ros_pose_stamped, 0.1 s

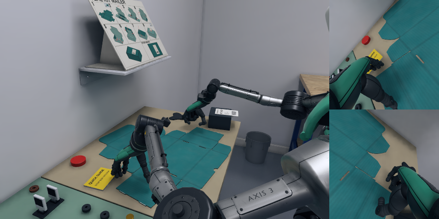R 641 -213 38, -15 -1 -99, 98 14 -15, 30, tips 16 16 107, 16 77 107, 7 44 74, -10 40 66, -22 39 60. L 559 238 38, -15 -1 -99, -98 -13 15, 96, tips 15 12 123, 21 -106 124, 4 -106 125, -13 -107 122, -28 -104 102. Base. Camera 66 636 521, 63 -69 -37, -74 -68 1
right_pose: {position: {x: 0.6409, y: -0.2131, z: 0.0378}, orientation: {x: -0.654, y: -0.753, z: 0.055, w: 0.053}}
right_gripper: {position: 0.0295}
right_thumb: {thumb_x: 0.0163, thumb_y: 0.0162, thumb_z: 0.1068}
right_index: {index_x: 0.0161, index_y: 0.0774, index_z: 0.1073}
right_middle: {middle_x: 0.0066, middle_y: 0.0440, middle_z: 0.0744}
right_ring: {ring_x: -0.0098, ring_y: 0.0401, ring_z: 0.0660}
right_little: {little_x: -0.0215, little_y: 0.0395, little_z: 0.0599}
left_pose: {position: {x: 0.5592, y: 0.2377, z: 0.0375}, orientation: {x: 0.751, y: -0.656, z: -0.054, w: 0.054}}
left_gripper: {position: 0.0960}
left_thumb: {thumb_x: 0.0151, thumb_y: 0.0120, thumb_z: 0.1231}
left_index: {index_x: 0.0211, index_y: -0.1057, index_z: 0.1242}
left_middle: {middle_x: 0.0040, middle_y: -0.1062, middle_z: 0.1253}
left_ring: {ring_x: -0.0125, ring_y: -0.1069, ring_z: 0.1216}
left_little: {little_x: -0.0281, little_y: -0.1044, little_z: 0.1022}
base: {forward: 0.0000, left: 0.0000, turn_left: 0.000}

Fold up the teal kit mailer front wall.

right_pose: {position: {x: 0.6467, y: -0.2131, z: 0.0045}, orientation: {x: -0.655, y: -0.752, z: 0.054, w: 0.052}}
right_gripper: {position: 0.0296}
right_thumb: {thumb_x: 0.0164, thumb_y: 0.0160, thumb_z: 0.1067}
right_index: {index_x: 0.0161, index_y: 0.0773, index_z: 0.1074}
right_middle: {middle_x: 0.0066, middle_y: 0.0440, middle_z: 0.0745}
right_ring: {ring_x: -0.0098, ring_y: 0.0402, ring_z: 0.0663}
right_little: {little_x: -0.0213, little_y: 0.0395, little_z: 0.0595}
left_pose: {position: {x: 0.5589, y: 0.2378, z: 0.0177}, orientation: {x: 0.751, y: -0.655, z: -0.053, w: 0.055}}
base: {forward: 0.0000, left: 0.0002, turn_left: 0.000}
